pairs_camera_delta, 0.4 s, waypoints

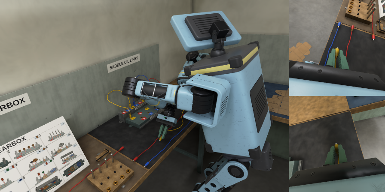R 355 54 1409, 46 36 81, 80 22 -55, 12. L 99 235 1087, -33 92 -19, -83 -18 53, 11. Base. Camera 760, -8 -90 -44

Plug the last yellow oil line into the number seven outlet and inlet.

R: position x=-28 y=-38 z=-24 rotation rx=-0.8 ry=+12.2 rz=+22.4 grip=-12 | L: position x=+0 y=-58 z=+19 rotation rx=+13.4 ry=-8.5 rz=-12.3 grip=-11 | base forward=+0 left=+0 turn_left=+0.0
